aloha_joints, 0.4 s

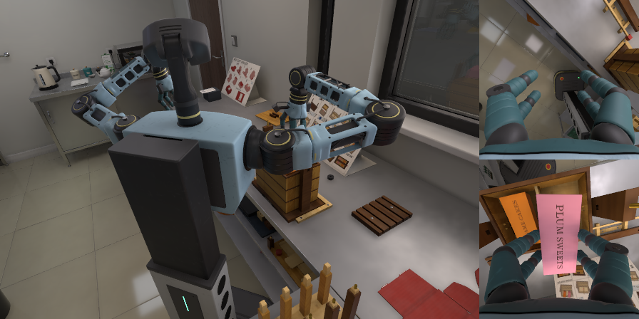R joints 103 64 -86 120 108 -93 21, 396 -198 267, 0 16 -99, 80 59 10, 50, tips 18 -32 131, 19 34 131, -19 33 131, -19 -33 131. L joints 99 77 -68 116 -74 103 -47, 412 300 343, 19 -15 -97, -2 -99 15, 61, tips 19 38 131, 19 -39 131, -19 -38 131, -19 38 131. Torso joints 721. Base. Camera -498 -382 753, 76 35 -54, 36 -93 -9
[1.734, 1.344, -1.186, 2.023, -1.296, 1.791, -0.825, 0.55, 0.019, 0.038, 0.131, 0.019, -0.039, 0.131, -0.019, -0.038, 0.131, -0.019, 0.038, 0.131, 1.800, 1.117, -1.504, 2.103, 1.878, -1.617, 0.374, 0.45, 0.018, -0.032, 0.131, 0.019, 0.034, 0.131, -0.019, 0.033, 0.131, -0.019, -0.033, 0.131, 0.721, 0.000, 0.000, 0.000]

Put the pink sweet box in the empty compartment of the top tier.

[1.733, 1.346, -1.186, 2.023, -1.295, 1.790, -0.826, 0.54, 0.019, 0.039, 0.131, 0.019, -0.039, 0.131, -0.019, -0.038, 0.131, -0.019, 0.038, 0.131, 1.722, 0.983, -1.524, 2.085, 1.826, -1.542, 0.271, 0.31, 0.018, -0.020, 0.128, 0.019, 0.013, 0.126, -0.019, 0.013, 0.126, -0.019, -0.013, 0.126, 0.721, 0.000, 0.000, 0.000]
